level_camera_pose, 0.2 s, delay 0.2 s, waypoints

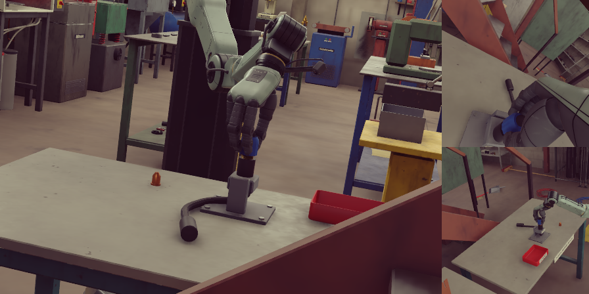R 104 311 1482, 0 100 0, -56 0 -83, 29, tips 20 32 148, 31 79 150, 8 80 150, -14 50 70. Camera 458, 3 21 98, 99 -13 0
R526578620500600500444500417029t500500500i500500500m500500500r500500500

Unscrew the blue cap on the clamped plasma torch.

R526578620500600500507500400014t500520495i498490497m500490497r500500499
